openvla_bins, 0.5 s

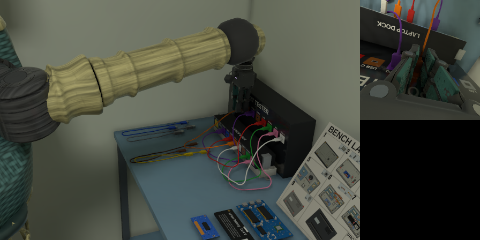R 227 -53 1682, -2 89 45, -35 -43 83, 15. Base. Camera 862, 2 -89 -45

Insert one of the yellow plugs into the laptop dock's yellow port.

128 124 126 128 128 128 57 128 128 128
